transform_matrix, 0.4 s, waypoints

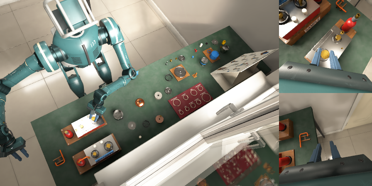R 470 -579 133, 58 -1 -82, -2 -100 -1, 29. L 451 -140 93, 27 -48 -83, -87 -49 0, 27. Base. Camera 826 -143 1299, -29 28 -92, 52 85 9
right matrix: 0.816 -0.023 0.578 0.470 -0.024 -1.000 -0.006 -0.579 0.578 -0.009 -0.816 0.133; gripper: 0.029
left matrix: 0.408 -0.872 0.270 0.451 -0.728 -0.489 -0.481 -0.140 0.552 0.000 -0.834 0.093; gripper: 0.027
base: 0.000 0.000 0.000

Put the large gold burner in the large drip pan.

right matrix: 0.817 -0.026 0.576 0.470 -0.026 -1.000 -0.008 -0.579 0.576 -0.009 -0.817 0.134
left matrix: 0.402 -0.876 0.267 0.452 -0.728 -0.483 -0.487 -0.138 0.555 0.001 -0.832 0.081; gripper: 0.025
base: 0.000 -0.001 0.000
